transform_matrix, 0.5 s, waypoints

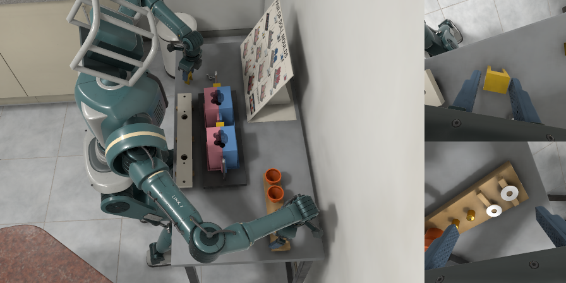R 413 -430 63, -26 17 -95, -53 -85 -1, 110. L 281 311 50, -16 15 -98, 68 73 0, 41. Base. Camera 149 -899 1378, 9 54 -84, 97 -24 -5
right matrix: 0.805 -0.535 -0.258 0.413 -0.507 -0.845 0.170 -0.430 -0.309 -0.006 -0.951 0.063; gripper: 0.110
left matrix: -0.714 0.682 -0.156 0.281 0.667 0.731 0.146 0.311 0.214 0.001 -0.977 0.050; gripper: 0.041
base: 0.000 0.000 0.000

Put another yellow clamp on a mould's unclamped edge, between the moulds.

right matrix: 0.805 -0.535 -0.258 0.413 -0.507 -0.845 0.170 -0.429 -0.309 -0.006 -0.951 0.063
left matrix: -0.714 0.683 -0.154 0.281 0.667 0.731 0.146 0.311 0.212 0.001 -0.977 0.048; gripper: 0.001
